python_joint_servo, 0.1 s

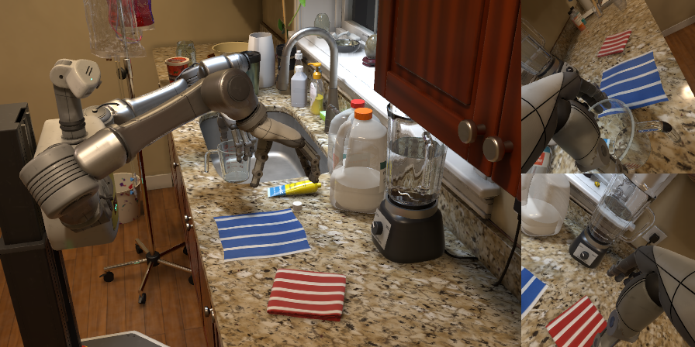R joints 13 123 16 112 113 -69 33, 506 -447 1186, 0 0 -100, 100 0 0, 104, tips 9 -10 133, 25 112 135, 7 113 135, -11 113 131. L joints 88 49 -49 108 -82 75 -169, 474 -13 1063, 0 0 -100, -36 93 0, 86, tips 10 2 134, 25 -99 136, 6 -101 135, -11 -98 131. Torso joints 579. Camera 236 -1498 1730, 19 88 -44, 97 -22 -3
right.servo_j([0.221, 2.151, 0.276, 1.958, 1.968, -1.207, 0.579])
right.gripper.move(0.104)
right.move_thumb(0.009, -0.010, 0.133)
right.move_index(0.025, 0.112, 0.135)
right.move_middle(0.007, 0.113, 0.135)
right.move_ring(-0.011, 0.113, 0.131)
left.servo_j([1.531, 0.856, -0.851, 1.878, -1.438, 1.309, -2.942])
left.gripper.move(0.086)
left.move_thumb(0.010, 0.002, 0.134)
left.move_index(0.025, -0.099, 0.136)
left.move_middle(0.006, -0.101, 0.135)
left.move_ring(-0.011, -0.098, 0.131)
torso.move(0.579)

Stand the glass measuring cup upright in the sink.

right.servo_j([0.224, 2.149, 0.275, 1.959, 1.967, -1.208, 0.580])
left.servo_j([1.528, 0.864, -0.849, 1.876, -1.436, 1.312, -2.943])
left.gripper.move(0.071)
left.move_thumb(0.011, -0.039, 0.134)
left.move_index(0.023, -0.077, 0.135)
left.move_middle(0.006, -0.084, 0.134)
left.move_ring(-0.012, -0.090, 0.131)
